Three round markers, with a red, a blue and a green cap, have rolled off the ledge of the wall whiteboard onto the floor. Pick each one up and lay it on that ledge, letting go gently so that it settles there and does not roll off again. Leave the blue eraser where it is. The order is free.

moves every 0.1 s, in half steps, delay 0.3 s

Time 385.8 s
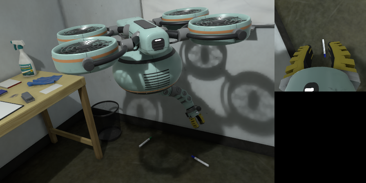C526 R573737576536582456423500436038e520672591

hold
hold
R500504500
R500510500e502510499
R500520500e500520500
R500530500e500532500
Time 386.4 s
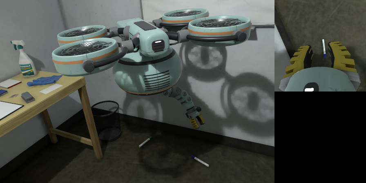C526 R573738576536582456423500436038e520673591

R500538500e500538500
R500544500e502544499
R500552500e504544500
R500554500e507544501
R500552500e505544502
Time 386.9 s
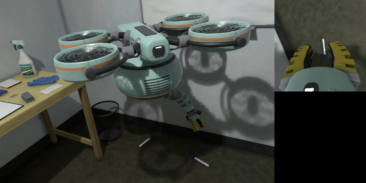C526 R573745576536582456423500436038e520678591

R500548500e500546500
R498546501e499546498
R498544501e500544500
R499542498e500542500
R502542499e499544498
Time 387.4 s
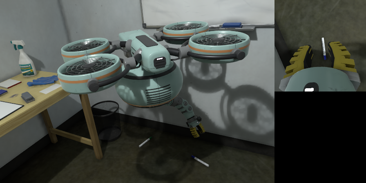C526 R573757576536582456423500436038e521690591

R502544499e501546497
R500544500e499546498
R498546501e500544500
R498544501e500544500
R500542500e500544500
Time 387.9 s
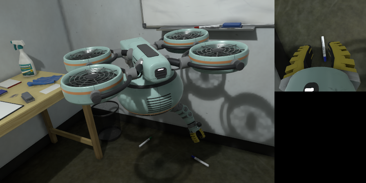C526 R573768576536582456423500436038e521701591

R502544499e500544500
R500544500e500546500
R498546501e500546500
R500544500e500544500
R500542500e501544497
